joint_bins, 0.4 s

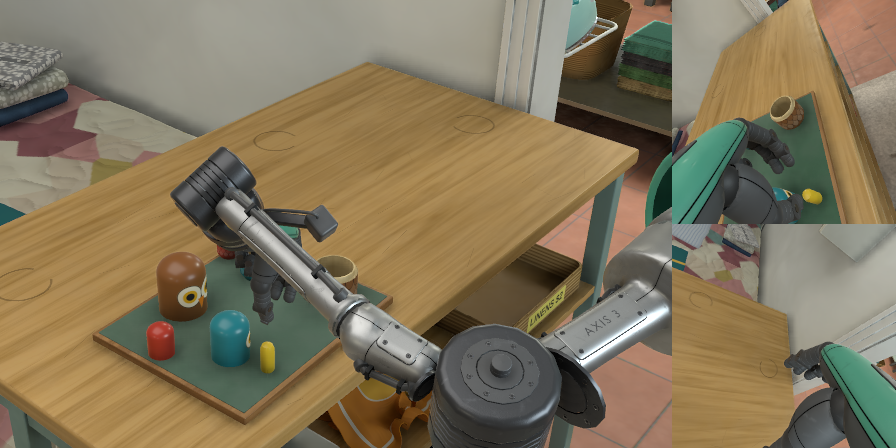R joints 115 9 -71 65 -114 96 -129, 594 16 354, 0 0 -100, 100 0 0, 96, tips 15 -12 123, 21 106 124, 4 106 125, -13 107 122, -28 104 102. L joints -45 70 66 92 111 -84 -60, 359 536 112, 0 -1 -100, -70 72 -1, 30, tips 15 -25 123, 24 -69 125, 6 -69 125, -10 -40 66, -21 -39 59. Torso joints 240. Camera -470 880 753, 77 -39 -52, -44 -90 3

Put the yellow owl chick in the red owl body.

128 128 128 128 128 128 128 255 128 128 128 128 128 128 128 128 128 128 128 128 128 128 128 128 134 113 116 135 135 108 88 128 128 128 128 128 128 128 128 128 128 128 128 128 128 128 128
